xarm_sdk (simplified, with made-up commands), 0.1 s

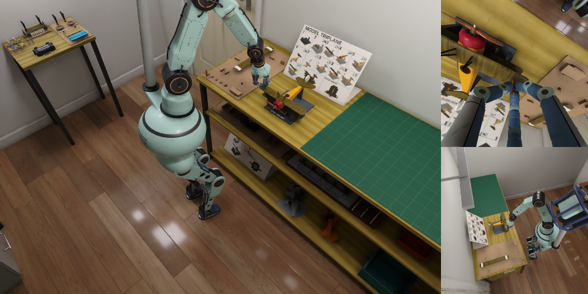R 405 -78 948, 28 4 -96, -16 99 -1, 5, tips 0 -11 146, 9 5 146, -9 5 146. Base. Camera -410 -1110 2016, 30 57 -77, 86 -51 -4
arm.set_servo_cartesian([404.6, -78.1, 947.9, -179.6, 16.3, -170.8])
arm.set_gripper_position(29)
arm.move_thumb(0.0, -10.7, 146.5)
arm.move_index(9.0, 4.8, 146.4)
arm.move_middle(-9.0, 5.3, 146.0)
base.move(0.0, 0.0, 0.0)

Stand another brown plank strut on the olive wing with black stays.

arm.set_servo_cartesian([404.9, -78.2, 947.5, -179.6, 16.3, -170.8])
arm.set_gripper_position(0)
arm.move_thumb(0.0, -5.3, 144.0)
arm.move_index(3.0, -0.4, 142.6)
arm.move_middle(-3.3, 2.0, 143.0)
